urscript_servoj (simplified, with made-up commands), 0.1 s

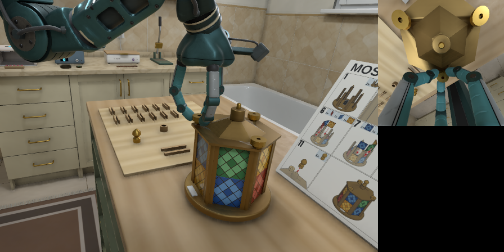R joints 62 20 101 35 -99 128, 331 -351 161, -1 -2 -100, -100 -3 1, 17, tips 0 -14 152, 17 10 152, -15 9 151. Torso joints 812. Base. Camera -7 -637 324, 68 63 -39, 70 -71 7
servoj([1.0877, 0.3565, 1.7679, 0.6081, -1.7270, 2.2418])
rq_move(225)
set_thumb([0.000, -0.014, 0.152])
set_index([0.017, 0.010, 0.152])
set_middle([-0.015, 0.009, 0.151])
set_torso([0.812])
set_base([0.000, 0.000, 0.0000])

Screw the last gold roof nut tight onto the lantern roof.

servoj([1.0550, 0.3163, 1.8292, 0.4548, -1.6036, 2.4932])
rq_move(251)
set_thumb([0.001, 0.000, 0.145])
set_index([-0.003, -0.002, 0.140])
set_middle([0.004, 0.001, 0.141])
set_base([0.000, 0.000, -0.0002])
